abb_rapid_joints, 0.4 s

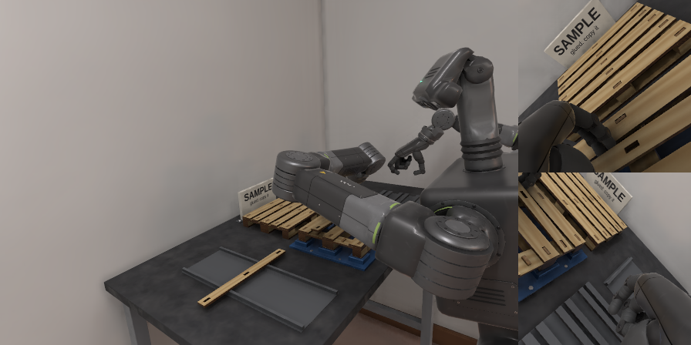R joints 97 111 -67 121 105 -69 -5, 346 -451 126, 0 0 -100, 96 29 0, 27, tips 16 18 107, 16 76 108, 6 44 74, -10 40 66, -22 39 59. L joints 113 -7 -94 94 66 -95 100, 454 -137 67, 1 8 -100, -100 -2 -1, 23, tips 15 -28 125, 24 -66 126, 7 -67 126, -10 -43 56, -22 -42 51. Torso joints 171. Base. Camera -46 737 502, 65 -71 -27, -75 -66 -8
T_ROB_R: MoveAbsJ [97.5,110.8,-67.3,121.1,104.8,-69.5,-5.1], vmax, fine, tool0;
T_ROB_R: g_MoveTo 27.0;
T_ROB_R: Set_thumb [16.0,18.0,106.6];
T_ROB_R: Set_index [16.2,76.1,107.8];
T_ROB_R: Set_middle [6.3,44.0,74.3];
T_ROB_R: Set_ring [-9.8,39.8,65.9];
T_ROB_R: Set_little [-21.6,39.3,59.2];
T_ROB_L: MoveAbsJ [113.2,-6.8,-93.8,93.7,66.1,-95.1,99.7], vmax, fine, tool0;
T_ROB_L: g_MoveTo 23.3;
T_ROB_L: Set_thumb [14.9,-28.1,124.7];
T_ROB_L: Set_index [24.0,-66.1,125.8];
T_ROB_L: Set_middle [7.0,-66.7,125.7];
T_ROB_L: Set_ring [-9.9,-43.3,55.6];
T_ROB_L: Set_little [-22.0,-41.9,51.0];
Set_torso [170.7];
Set_base [0.0,0.0,0.0];

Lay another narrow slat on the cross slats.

T_ROB_R: g_MoveTo 27.1;
T_ROB_R: Set_thumb [15.9,18.1,106.6];
T_ROB_R: Set_index [16.2,76.2,107.8];
T_ROB_R: Set_middle [6.3,44.0,74.4];
T_ROB_R: Set_ring [-9.8,39.7,66.3];
T_ROB_R: Set_little [-21.6,38.7,59.4];
T_ROB_L: g_MoveTo 30.1;
T_ROB_L: Set_thumb [14.8,-23.9,124.6];
T_ROB_L: Set_index [23.8,-69.9,124.8];
T_ROB_L: Set_middle [7.0,-68.7,125.7];
T_ROB_L: Set_ring [-10.0,-43.6,55.3];
T_ROB_L: Set_little [-21.7,-41.9,51.2];
Set_base [0.1,-0.2,0.0];
